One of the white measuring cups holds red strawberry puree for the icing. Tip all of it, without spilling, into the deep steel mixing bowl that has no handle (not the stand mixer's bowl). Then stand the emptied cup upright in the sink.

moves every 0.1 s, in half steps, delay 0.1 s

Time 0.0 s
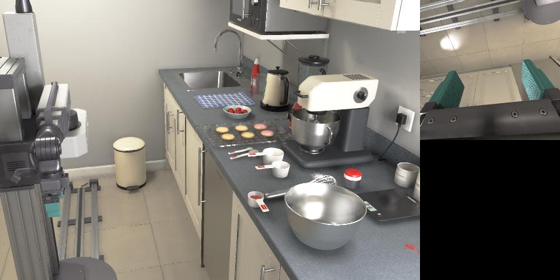C523 R384671515500600500473500596094e377622539

hold
R506500505501500498500
R515500509501502496500
R537500521502504491500
R560498534504508485500
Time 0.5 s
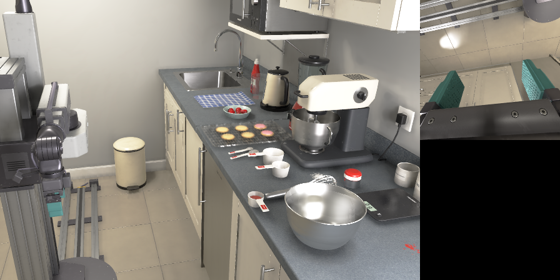C523 R386671516502600500474500596094e377622539

R582498548505510481500
R594496558506512476500
R603494562505512474500
R606492562505514474500
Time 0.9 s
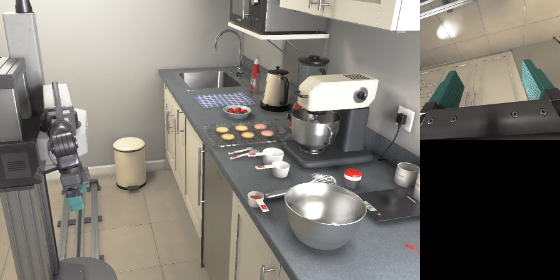C523 R402670525515599503481500598094e384622546

R605490561505514474500
R605486561505514471500
R606484562503512470500
R606482562502512471500
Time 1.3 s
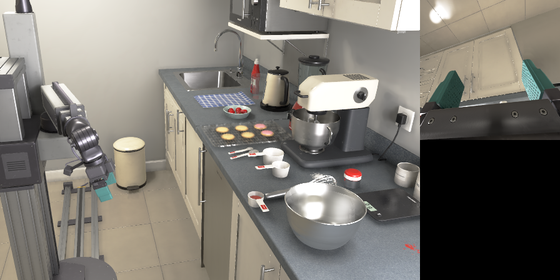C523 R422668537532595503490500599094e393622556

R606480562502512471500
R605480561502512471500
R603478560502512471500
R604476558501514473500
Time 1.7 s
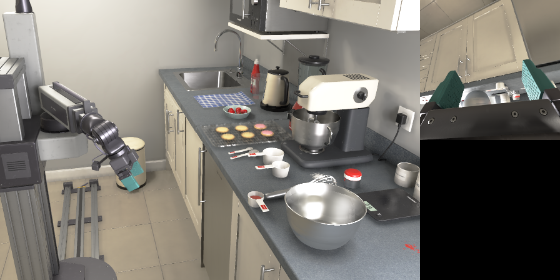C523 R440665547547588501497501600094e402622567

R595474554500512474500
R580476547500510477500
R557482534501506483500
R537488521500504490500
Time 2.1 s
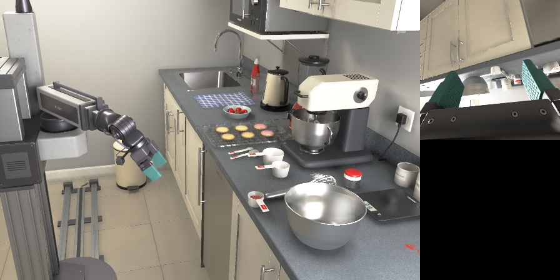C523 R459661558560580496505501600094e411622576

R520494510499502494500
R509496505
hold
hold
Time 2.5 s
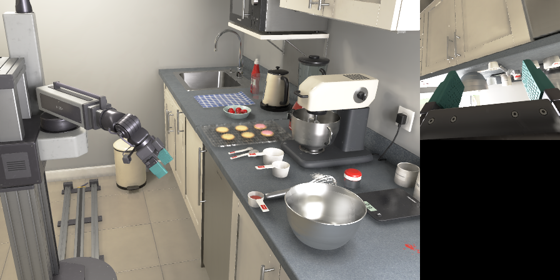C523 R464659561564577495507500600094e413622579

hold
B500498500
B500491500
B500482500
B500473500
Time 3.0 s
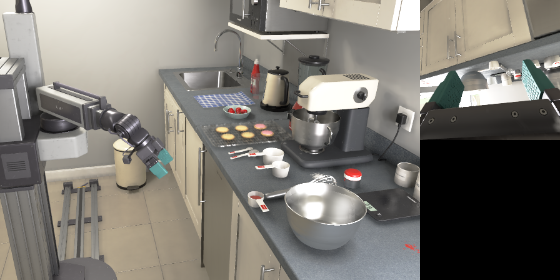C523 R465659559564577495507501600094e414622578

B500464500
B500456500
B500449500
B500443500
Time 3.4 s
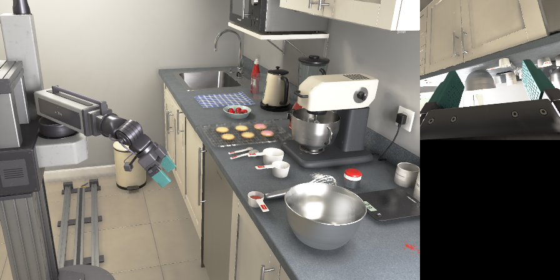C523 R469659543564577495507500600094e418622564

R500500500 B500438500
B499434499
B499430499
B500428500
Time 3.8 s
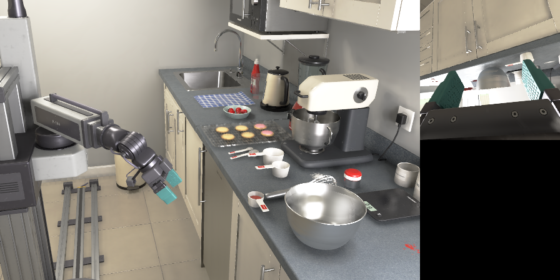C523 R475659521564577495507500600094e424622540

B501428500
B500429500
B499430500
B500433500
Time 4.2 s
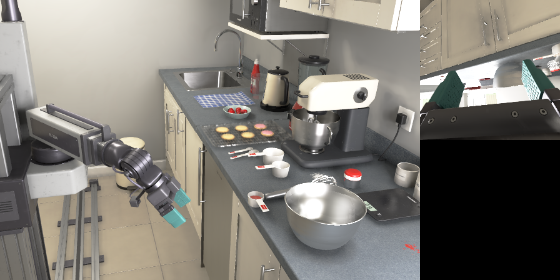C523 R483659492564577495507500600094e433622510

B500437499
B500442499
B500448500
B500455500
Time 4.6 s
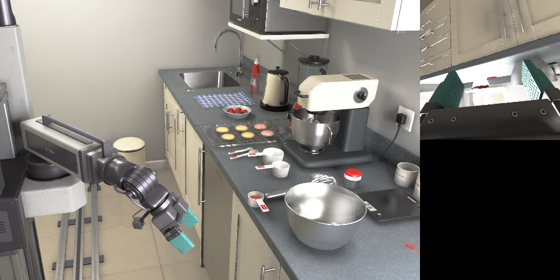C523 R491659463564577495508500600094e440622484

B500462500
B500470500
B500480500
B500489500
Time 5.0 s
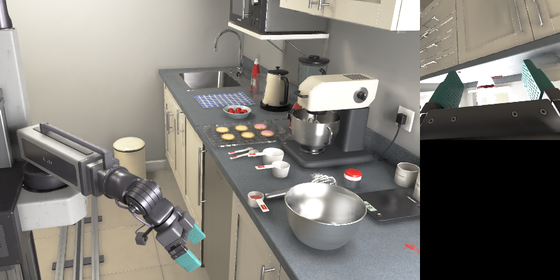C523 R495659448564577495507500600094e444622468

hold
hold
hold
hold
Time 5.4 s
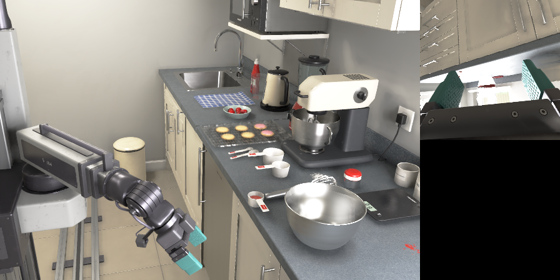C523 R496659447564577495507500600094e445622465

hold
R502500507500496500500
R508500516500492500497
R514500531500482500500
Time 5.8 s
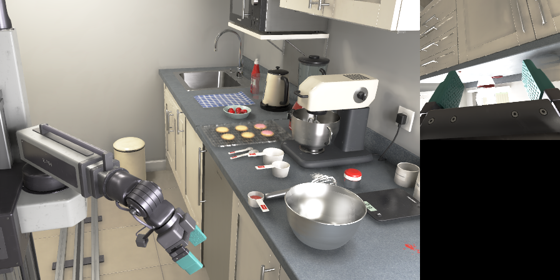C523 R496659448564577496506500600094e445622465

R521500544500474500494
R527500559500466500500
R532500570500464500492
R534500577501460498500
